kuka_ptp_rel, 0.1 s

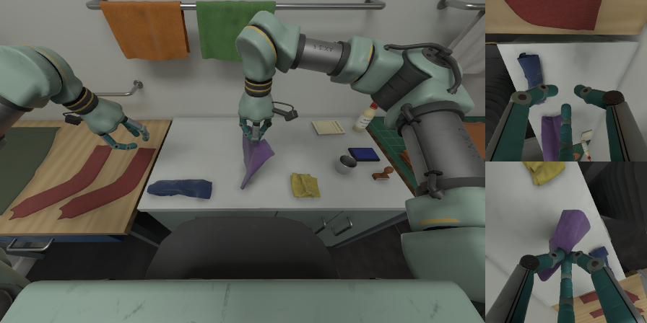R joints 100 19 -84 101 -120 120 104, 456 -34 635, 0 0 -100, -48 88 0, 1, tips 0 -12 147, 4 4 147, -6 4 147. L joints 70 64 -48 114 128 -120 -63, 474 333 618, 25 -18 -95, 84 52 13, 30, tips 0 23 147, 20 -12 147, -20 -12 147. Torso joints 348. Base. Head 0 52. Camera 101 2 975, 62 0 -79, 0 -100 0

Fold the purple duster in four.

R: PTP_REL {A1 0.68, A2 0.06, A3 0.27, A4 0.99, A5 0.80, A6 0.13, A7 -1.79}
R: GRIP(12.9)
L: GRIP(30.0)
